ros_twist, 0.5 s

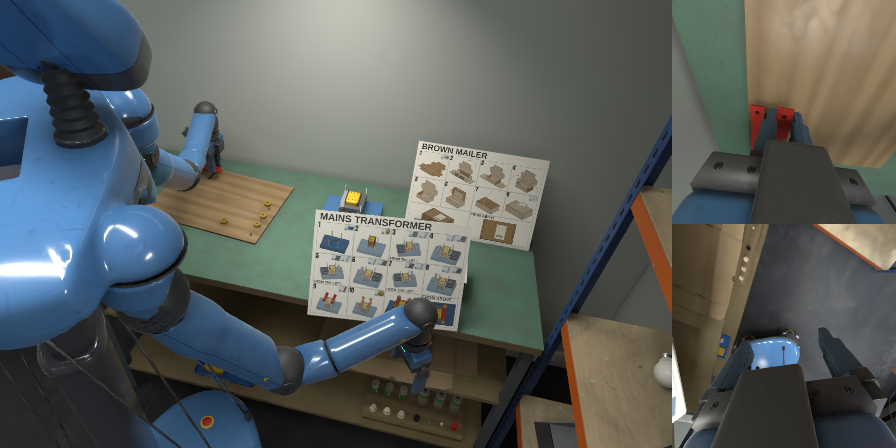R 590 -241 892, 0 0 -100, 0 -100 0, 94. L 316 756 928, 1 0 -100, -70 -71 -1, 22. Base. Camera 140 -765 1936, 31 69 -65, 92 -38 4

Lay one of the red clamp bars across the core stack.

right_twist: {linear: {x: 0.000, y: 0.000, z: 0.000}, angular: {x: 0.00, y: 0.00, z: 0.00}}
right_gripper: {position: 0.094}
left_twist: {linear: {x: 0.165, y: -0.187, z: 0.047}, angular: {x: 0.12, y: -0.08, z: -0.70}}
left_gripper: {position: 0.000}
cmd_vel: {linear: {x: 0.000, y: 0.000}, angular: {z: 0.000}}
